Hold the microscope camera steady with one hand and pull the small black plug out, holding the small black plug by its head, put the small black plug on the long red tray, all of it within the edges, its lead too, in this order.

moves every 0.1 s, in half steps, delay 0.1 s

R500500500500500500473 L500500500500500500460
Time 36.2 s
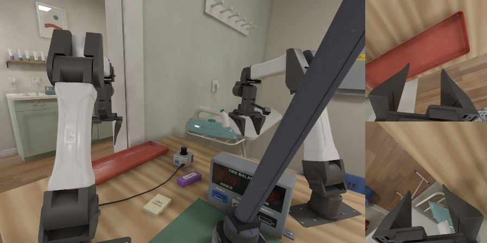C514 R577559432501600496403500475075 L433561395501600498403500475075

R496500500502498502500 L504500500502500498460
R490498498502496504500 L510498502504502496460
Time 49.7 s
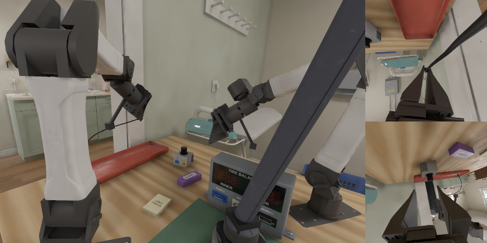C514 R530560410424562517469489405050 L461545428533560573424472558009

L541596562486500501500
L532600555484500501500
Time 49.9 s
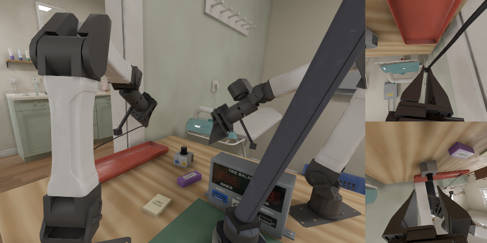C514 R530560410424562517469489405050 L465554434533563570424474559009

L526598547484500501500
L518588535486500501500
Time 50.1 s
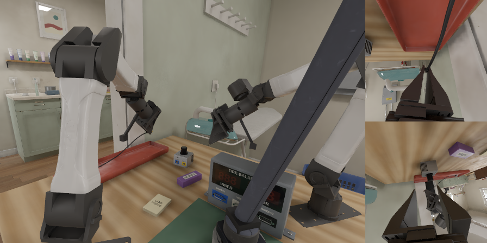C514 R530560410424562517469489405050 L468563439533567566424477561009

L511574526490500500500
L509554518494500498500
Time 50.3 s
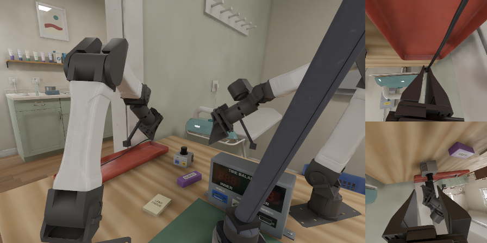C514 R530560410424562517469489405050 L469571441533570563424480562009

L509536512496500500500
L508518510498500500500
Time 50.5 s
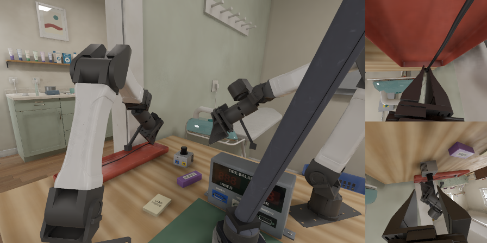C514 R530560410424562517469489405050 L470576442533571562424481562009

hold
hold
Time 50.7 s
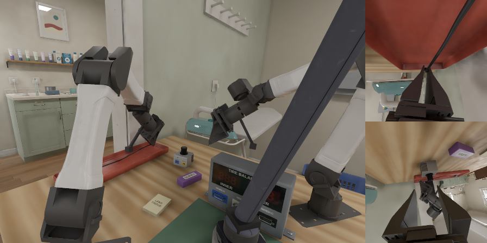C514 R530560410424562517469489405050 L470577443533572561424482562009

hold
hold
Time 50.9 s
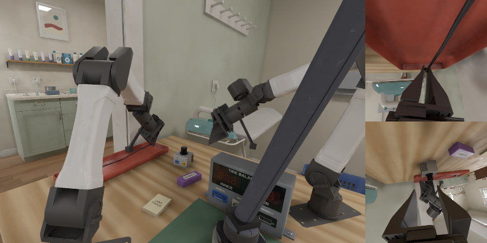C514 R530560410424562517469489405050 L470577443533572561424482562009

hold
hold
